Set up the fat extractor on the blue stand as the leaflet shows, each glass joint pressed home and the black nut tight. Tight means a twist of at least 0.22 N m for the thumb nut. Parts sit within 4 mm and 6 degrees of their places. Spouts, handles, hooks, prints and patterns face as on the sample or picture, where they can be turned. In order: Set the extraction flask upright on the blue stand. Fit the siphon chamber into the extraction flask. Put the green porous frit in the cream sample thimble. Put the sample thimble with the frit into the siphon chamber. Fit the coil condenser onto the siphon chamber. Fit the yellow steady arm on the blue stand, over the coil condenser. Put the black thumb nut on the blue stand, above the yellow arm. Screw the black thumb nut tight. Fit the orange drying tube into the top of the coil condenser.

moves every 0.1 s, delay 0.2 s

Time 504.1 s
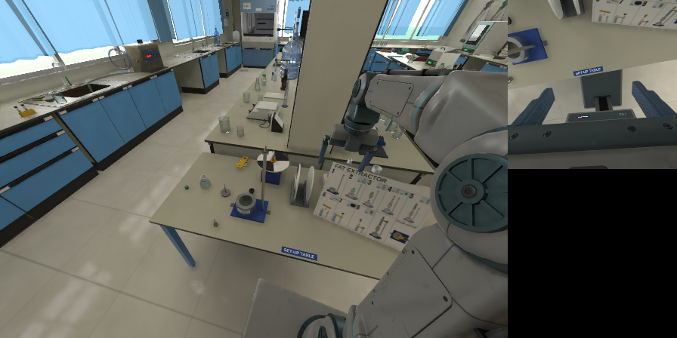C542 R569591354500600499594500467110e552523268

hold
R500497500
R500490500e500491500
R500482500e500482500
R500478500e500478500
R500481500e500479500
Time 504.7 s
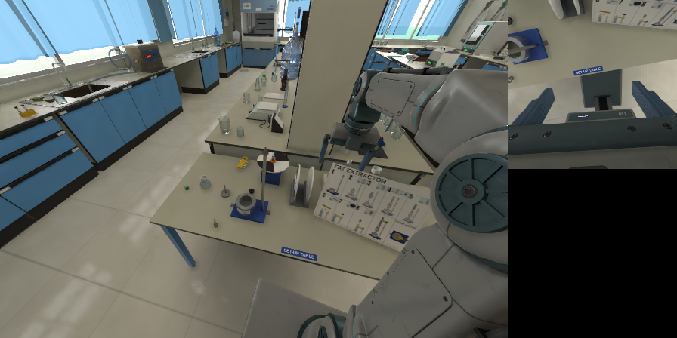C542 R570590354500600499594500467110e552523268

R500487500e500484500
hold
hold
hold
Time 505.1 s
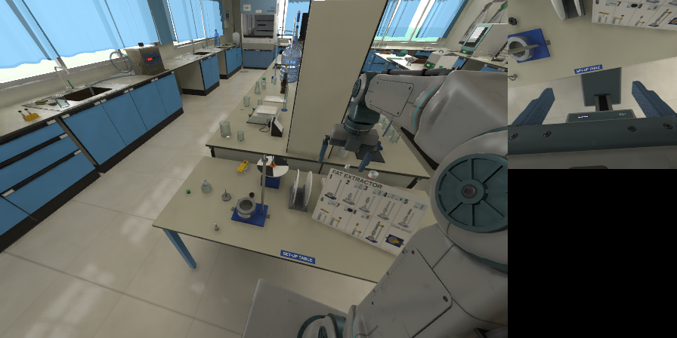C542 R569591354500600499594500467110e552523268

hold
hold
B505500503
B514500508
B526500516
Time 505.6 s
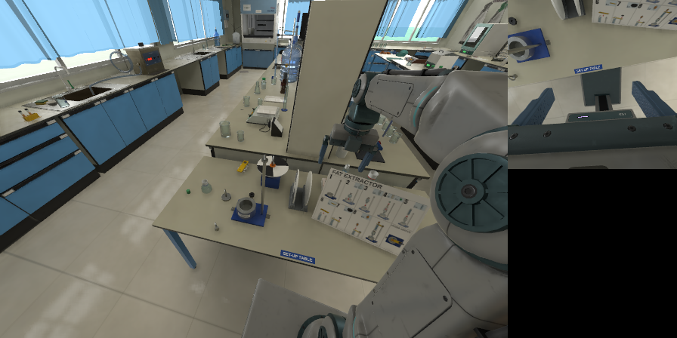C542 R570591355500600499594500467110e552523269

B538501523
B548501529
B555502532
R499501501 B561502534
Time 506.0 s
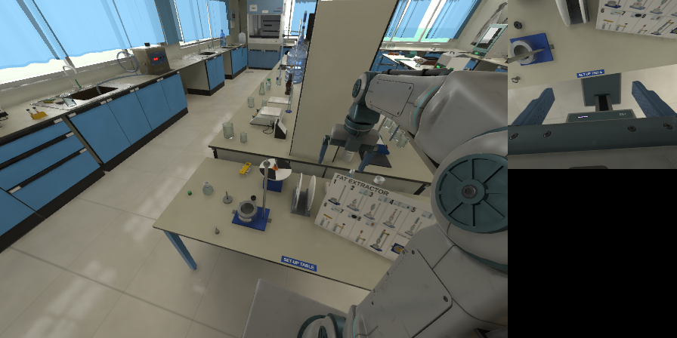C542 R569591355500600499594500467110e552523269

B565502537
B566502537
B565502537
B562502535
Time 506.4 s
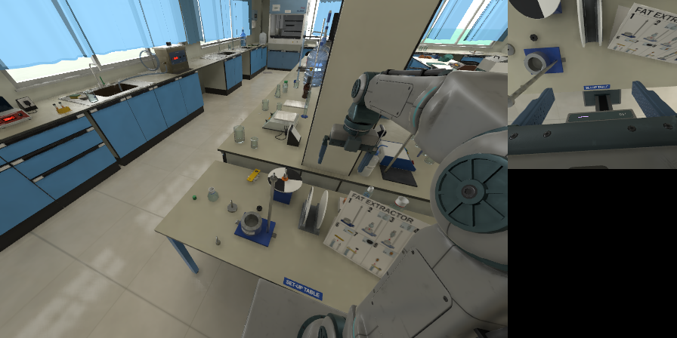C542 R569591354500600499594500467110e553523272

R500499500 B556502532
B548502528
B539501522
B529501515
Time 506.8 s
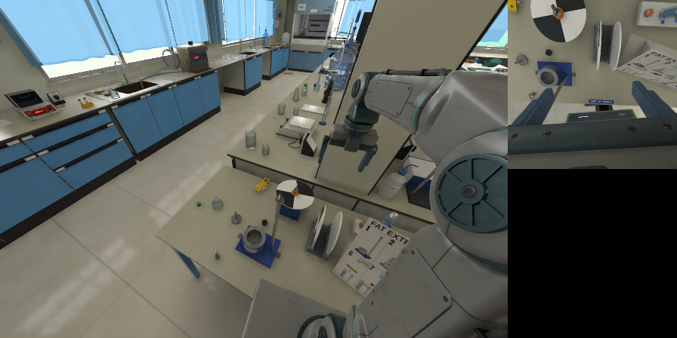C542 R569591354500600499594500467110e552523270

R501500498 B517501509
B506500503
hold
hold
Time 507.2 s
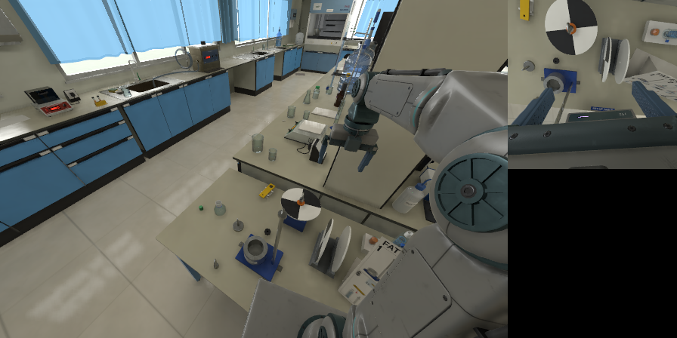C542 R569591354500600499594500467110e552523268

R500500501
hold
hold
R493504502500499500460
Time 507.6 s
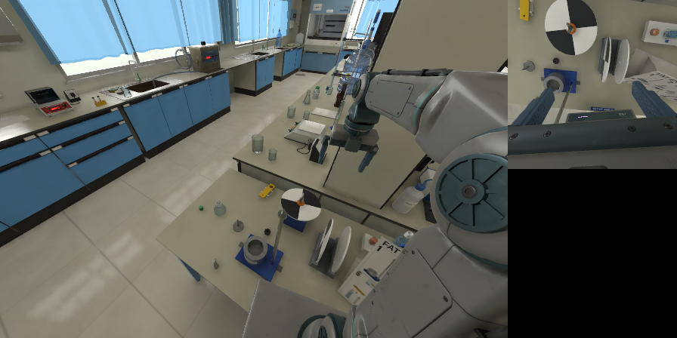C542 R569591354500600499594500467110e552523268

R484510505501498500460
R472518510502497499460
R462525513503496499500
R454531515503494499500
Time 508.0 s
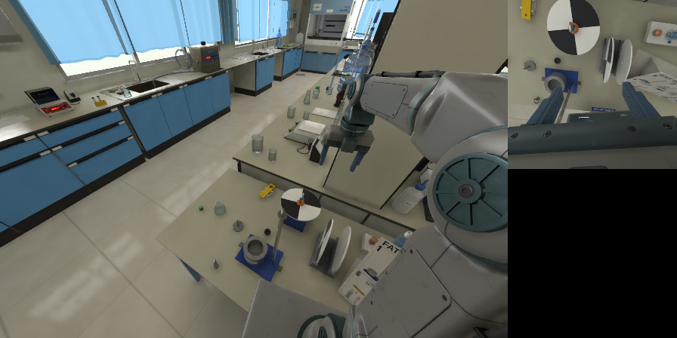C542 R563595357500600501595500469058e551523269

R451534516504492499500
R450535517504491499500
R450536517505491499500
R450536518505491500500
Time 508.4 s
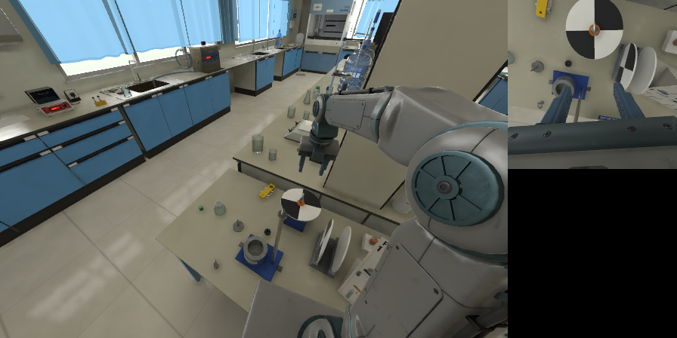C542 R542609363502600506598499480058e549525276

R449535517505490500500
R449535517505490500500
R450535518506490500500
R450535518506491500500
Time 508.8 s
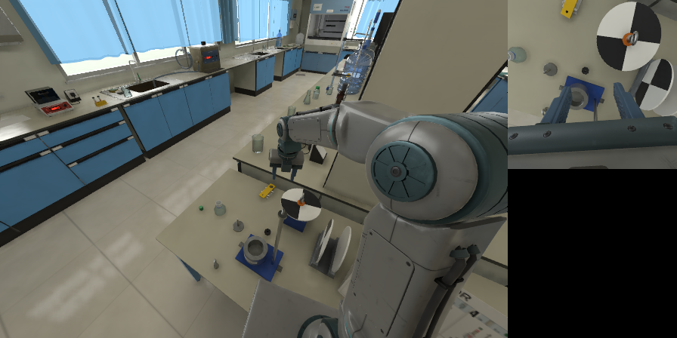C542 R520625370501599513600500494058e544529287

R449535517505491500500
R449535517505492501500
R450536517504493501500
R451536518504494501500
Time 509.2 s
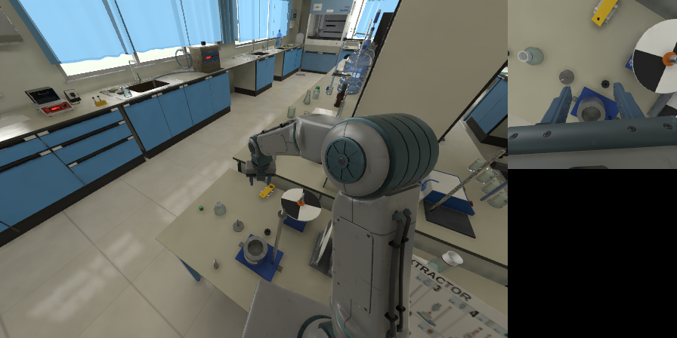C542 R498641378499598520600500507058e535536299

R451536518503495501500
R451536517
R452537516
R453539516
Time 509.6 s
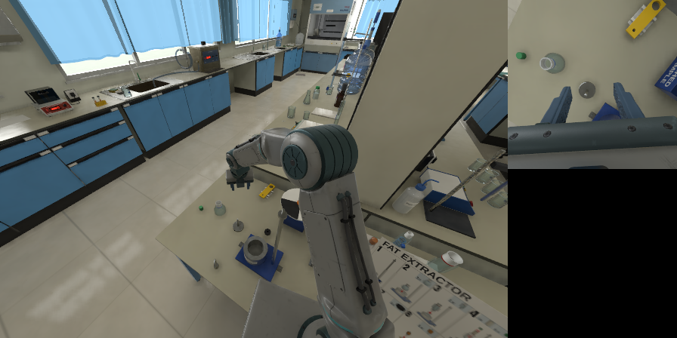C542 R480655384497597523599500514058e522549312

R455540516
R462540514
R470538511
R482530507
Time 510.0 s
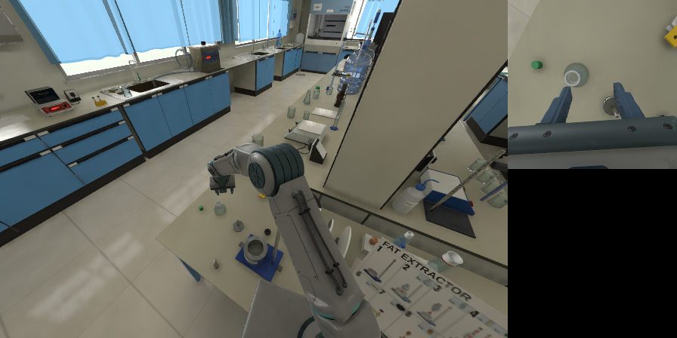C542 R460672390497597523599500514058e507567320

R493520504
R499509502
R500503501
hold
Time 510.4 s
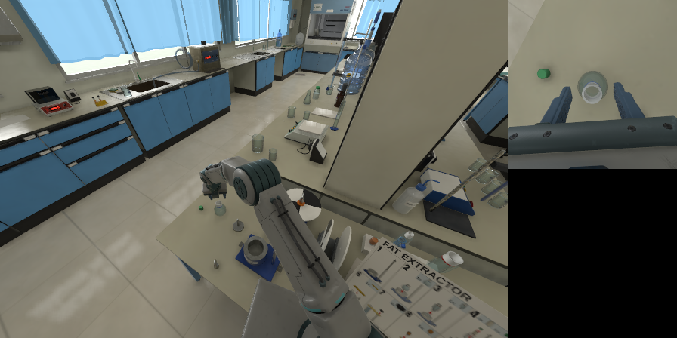C542 R453684392497597523599500514058e502576323

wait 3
R501499500
hold
R501499500
hold
hold
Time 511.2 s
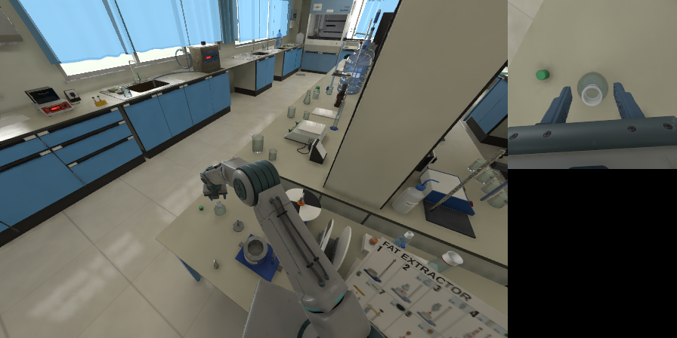C542 R453684393497597524599500514058e502576323

R500506496
R499513493
R499520494
R499522497
R500519498
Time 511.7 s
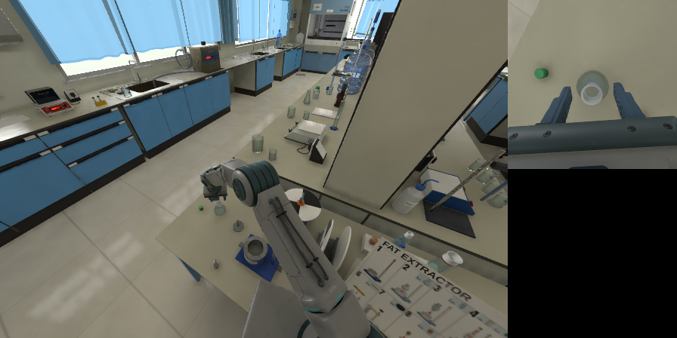C542 R453688391497597524599500514058e501578323

R500513499
hold
R501502500
hold
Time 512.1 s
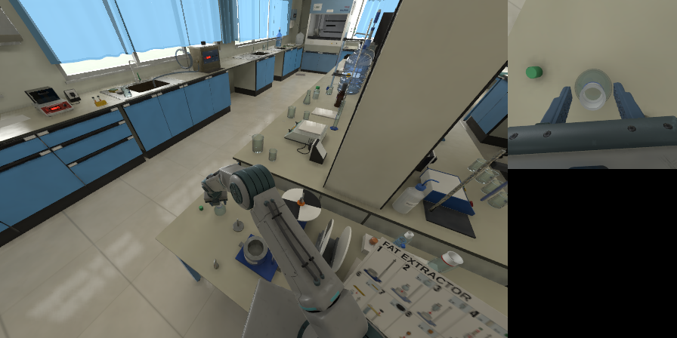C542 R452695390497597523599500514058e499582324

R500500500500500500460
R500499500500500500460
R500499500500500500460
R500499500500500500490
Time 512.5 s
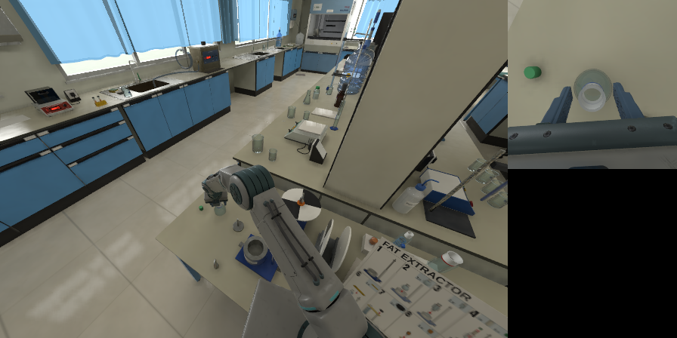C542 R453695390497597523599500514032e499582324

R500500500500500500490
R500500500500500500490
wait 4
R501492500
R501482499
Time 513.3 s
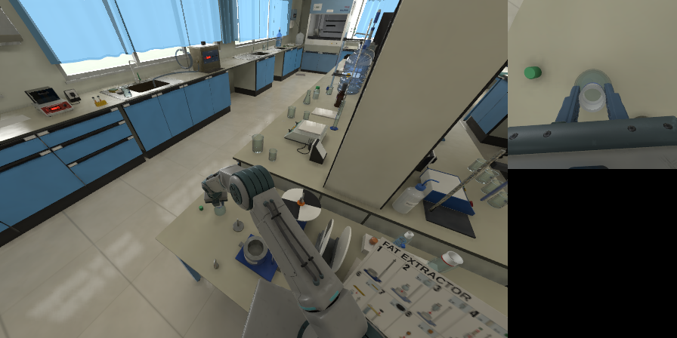C542 R452695390497597523599500514032e499582324

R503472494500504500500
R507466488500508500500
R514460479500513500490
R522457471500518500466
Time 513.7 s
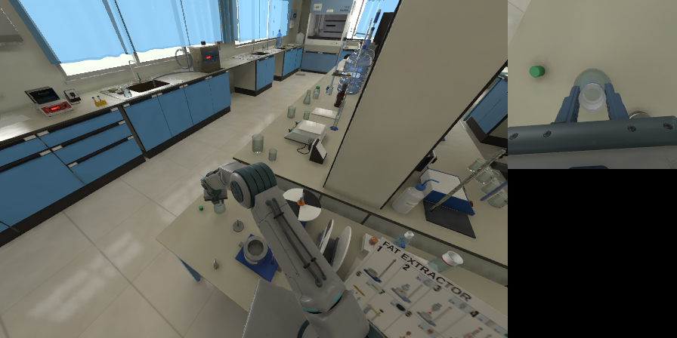C542 R453686389497597524599500510034e501573320

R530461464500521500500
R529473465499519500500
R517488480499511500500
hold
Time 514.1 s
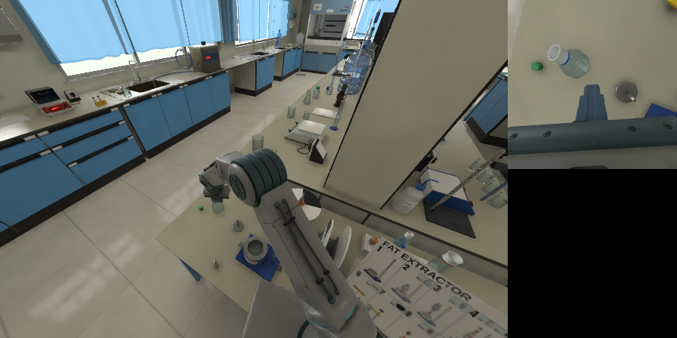C542 R465668375504597524598501481000e504554307

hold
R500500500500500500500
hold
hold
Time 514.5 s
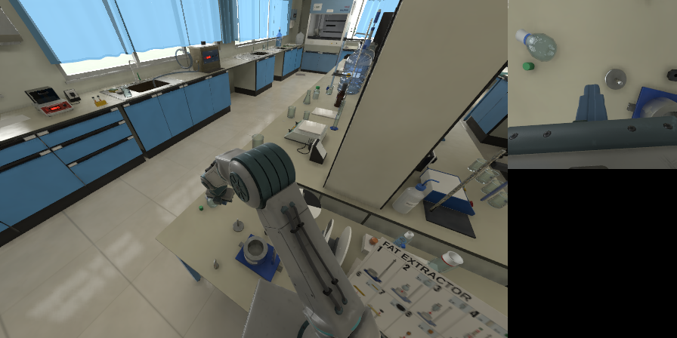C542 R466668373505597524598501478000e504553306

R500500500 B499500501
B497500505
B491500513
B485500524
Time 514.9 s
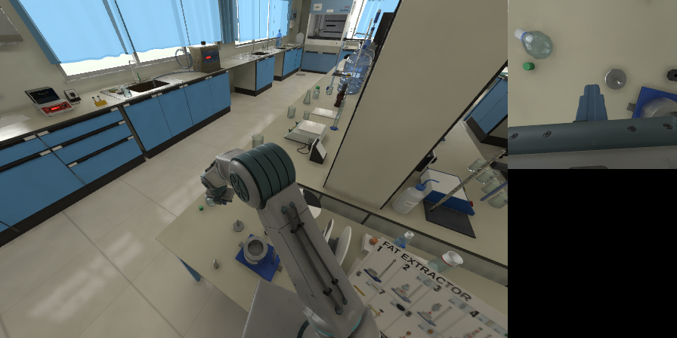C542 R466668373505597524598501478000e504553305

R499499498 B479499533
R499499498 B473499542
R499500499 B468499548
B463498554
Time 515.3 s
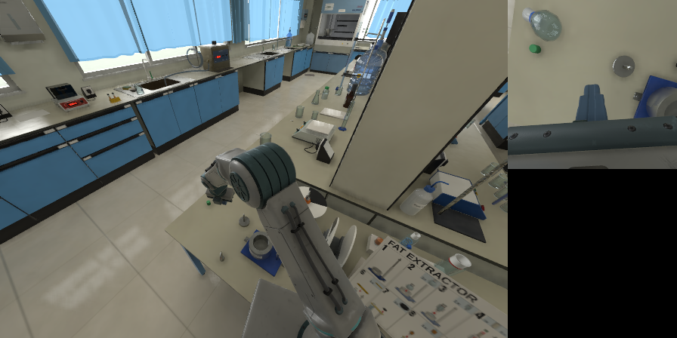C542 R466667373504597523598501478000e502553303

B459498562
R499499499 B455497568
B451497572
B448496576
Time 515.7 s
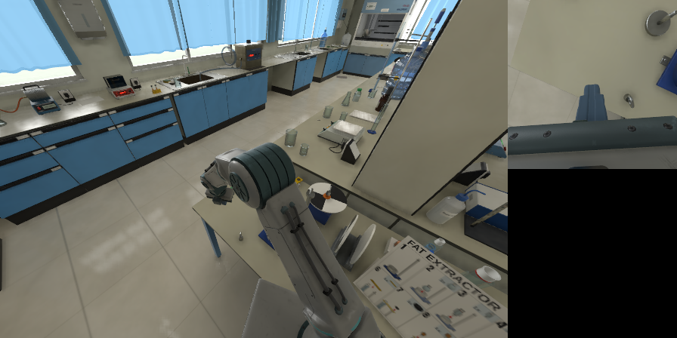C542 R466668373505597523598501478000e501553302

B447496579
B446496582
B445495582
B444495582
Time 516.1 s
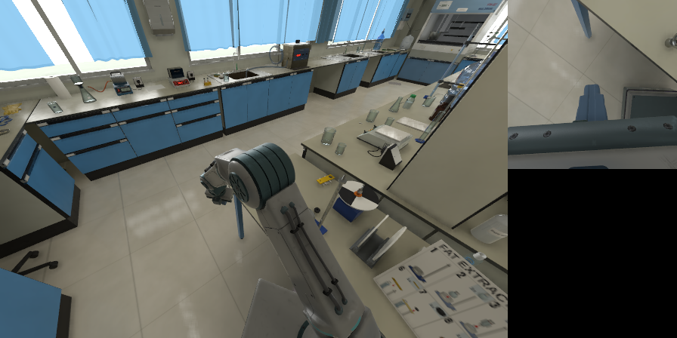C542 R465667373505597524598501478000e504553305

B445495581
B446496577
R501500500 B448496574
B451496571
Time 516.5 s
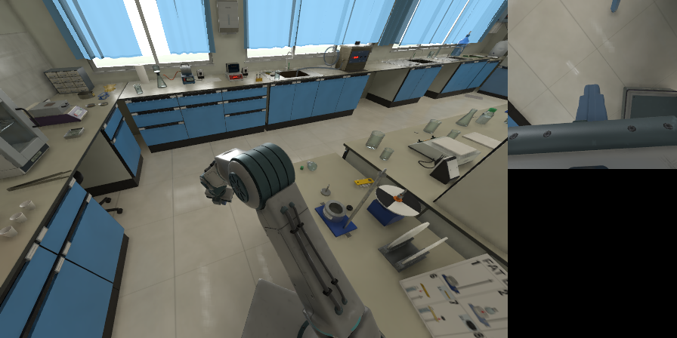C542 R465667373505597524598501478000e504553305

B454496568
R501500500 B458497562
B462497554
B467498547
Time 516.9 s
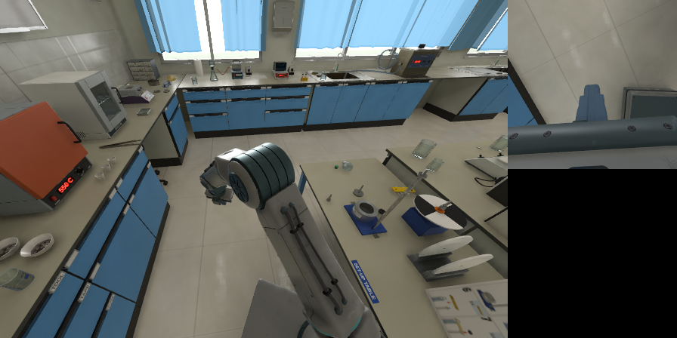C542 R465667373505597524598501478000e502553303

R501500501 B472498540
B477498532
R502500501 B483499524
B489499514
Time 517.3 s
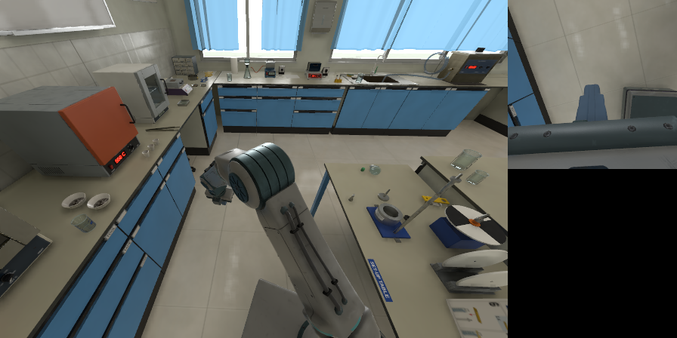C542 R466667373505597524598501478000e504553306

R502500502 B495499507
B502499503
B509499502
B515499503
